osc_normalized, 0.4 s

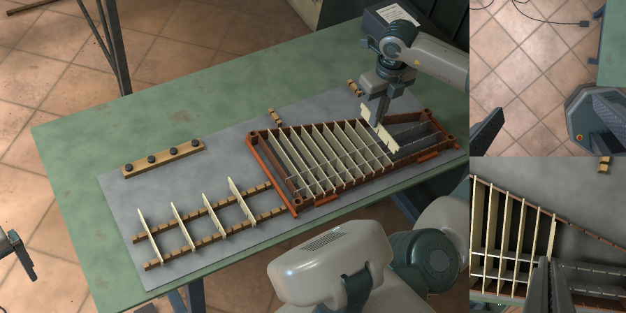R 446 -572 105, 0 1 -100, -21 -98 -1, 2. L 505 363 239, 0 0 -100, 0 -100 0, 128. Base. Camera -139 324 1257, 49 -38 -79, -61 -79 0

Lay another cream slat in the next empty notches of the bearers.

[-0.014, -0.072, -0.128, 0.000, 0.000, 0.000, 1.00, 0.000, 0.000, 0.000, 0.000, 0.000, 0.000, -1.00, 0.000, 0.000, 0.000]
